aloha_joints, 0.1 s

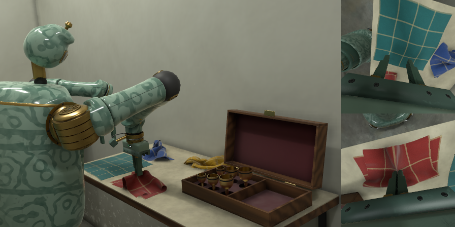R joints 115 3 -119 100 120 -71 110, 424 20 56, 1 0 -100, -1 100 0, 2. L joints 110 60 -101 118 124 -103 -1, 447 274 133, 1 0 -100, 100 -1 1, 43. Torso joints 262. Base. Camera -354 -1244 586, 59 78 -21, 79 -61 -8
[1.925, 1.054, -1.768, 2.061, 2.169, -1.790, -0.021, 0.39, 2.005, 0.050, -2.081, 1.740, 2.091, -1.238, 1.912, 0.02, 0.262, 0.000, 0.000, 0.000]

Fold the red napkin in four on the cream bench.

[1.925, 1.054, -1.768, 2.060, 2.169, -1.790, -0.021, 0.39, 1.993, 0.051, -2.084, 1.723, 2.088, -1.239, 1.897, 0.02, 0.262, 0.000, 0.000, 0.000]
